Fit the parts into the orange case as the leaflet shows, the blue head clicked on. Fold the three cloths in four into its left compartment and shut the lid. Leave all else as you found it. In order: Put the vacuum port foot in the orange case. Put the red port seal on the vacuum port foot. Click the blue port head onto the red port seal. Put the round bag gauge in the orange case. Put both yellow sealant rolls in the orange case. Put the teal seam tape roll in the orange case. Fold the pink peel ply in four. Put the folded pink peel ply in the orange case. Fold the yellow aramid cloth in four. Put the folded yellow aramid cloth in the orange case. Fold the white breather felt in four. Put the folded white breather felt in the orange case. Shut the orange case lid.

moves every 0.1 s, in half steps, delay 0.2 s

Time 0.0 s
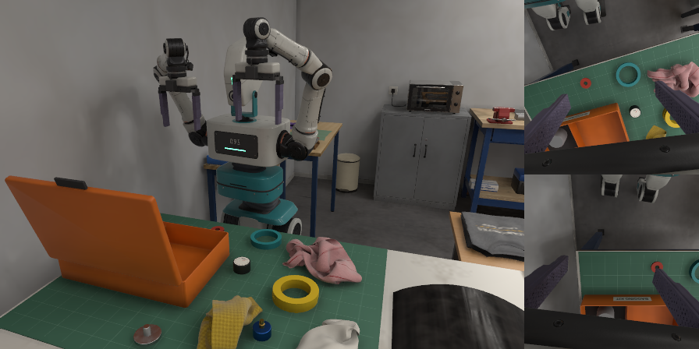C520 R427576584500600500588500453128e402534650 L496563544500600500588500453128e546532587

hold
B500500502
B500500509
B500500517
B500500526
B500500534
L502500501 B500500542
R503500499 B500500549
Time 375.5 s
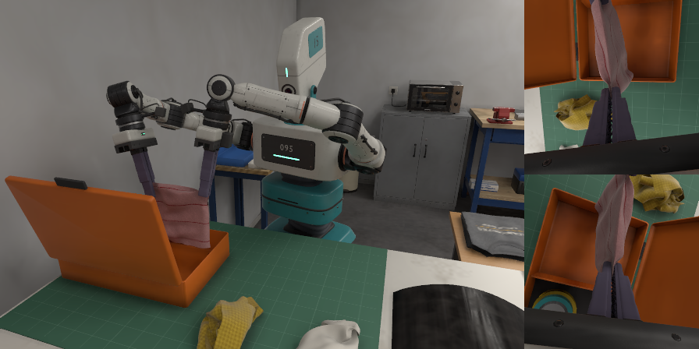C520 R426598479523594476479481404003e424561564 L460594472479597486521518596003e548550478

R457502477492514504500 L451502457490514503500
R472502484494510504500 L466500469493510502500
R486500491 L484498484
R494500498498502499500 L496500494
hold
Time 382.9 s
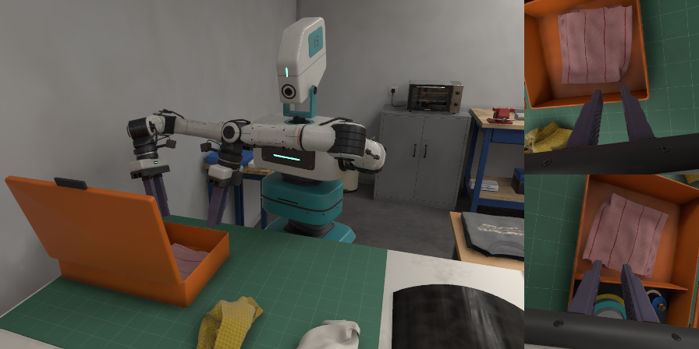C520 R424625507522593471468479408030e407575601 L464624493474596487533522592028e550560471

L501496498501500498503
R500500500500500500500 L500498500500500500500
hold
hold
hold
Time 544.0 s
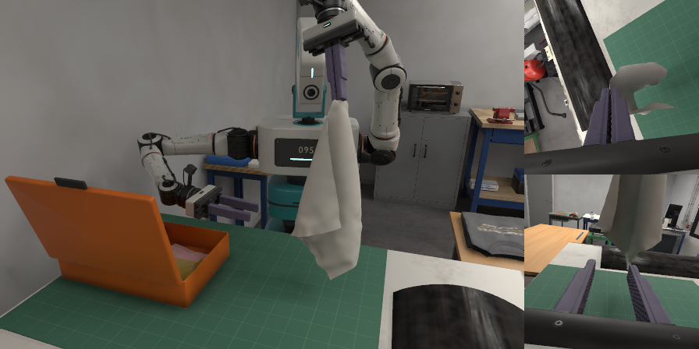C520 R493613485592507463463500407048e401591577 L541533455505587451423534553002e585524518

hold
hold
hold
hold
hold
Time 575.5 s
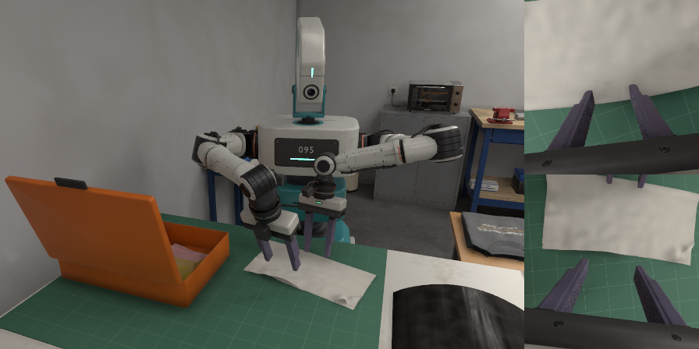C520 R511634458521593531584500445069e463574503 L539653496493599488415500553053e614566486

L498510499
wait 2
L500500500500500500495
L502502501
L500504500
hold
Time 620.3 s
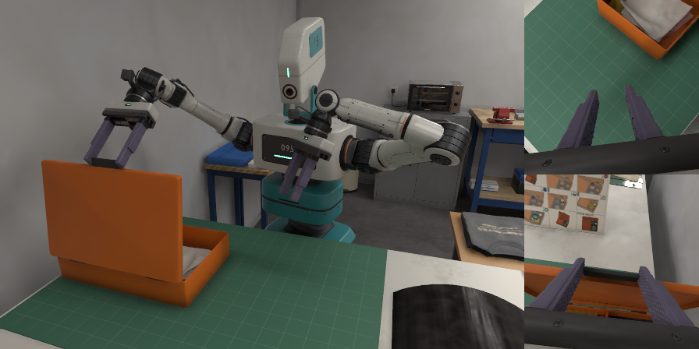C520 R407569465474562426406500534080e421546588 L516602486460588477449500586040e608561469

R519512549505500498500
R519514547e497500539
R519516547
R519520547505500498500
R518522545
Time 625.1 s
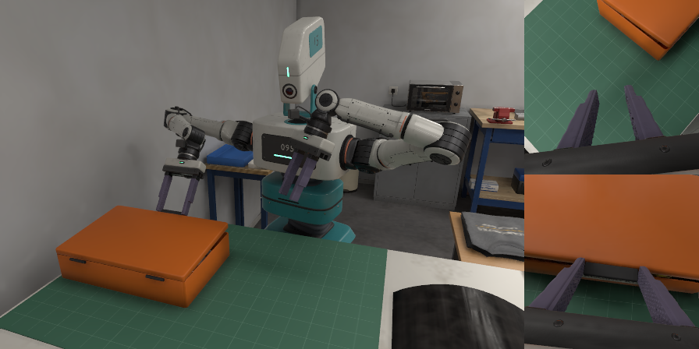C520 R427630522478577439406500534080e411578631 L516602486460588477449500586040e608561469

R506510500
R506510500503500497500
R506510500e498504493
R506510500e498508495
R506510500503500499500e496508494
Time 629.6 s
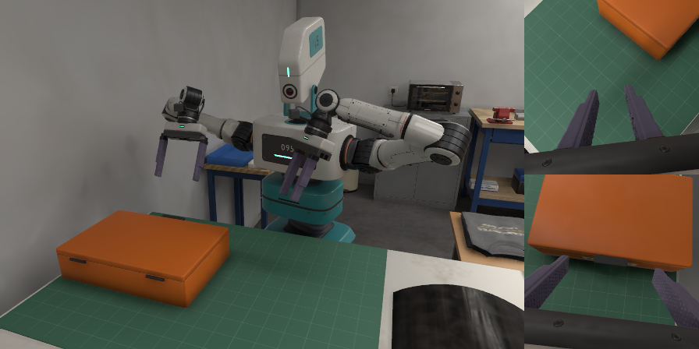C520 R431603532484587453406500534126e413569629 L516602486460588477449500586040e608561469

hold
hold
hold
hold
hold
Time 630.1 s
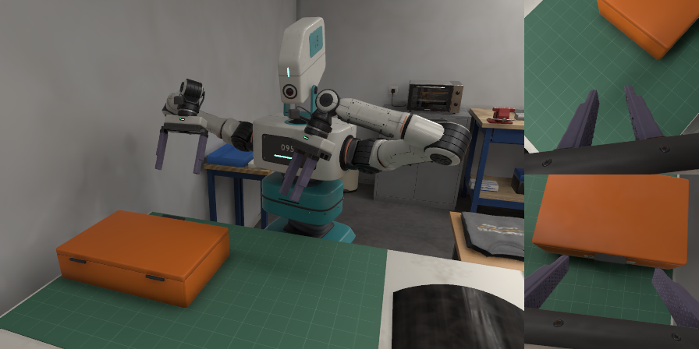C520 R432600534484587454406500533126e413567629 L516602486460588477449500586040e608561469

hold
hold
hold
hold
hold
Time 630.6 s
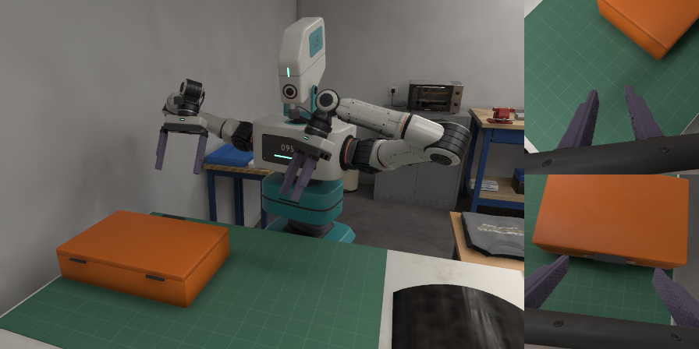C520 R432600534484587454406500533126e413567629 L516602486460588477449500586040e608561469

done
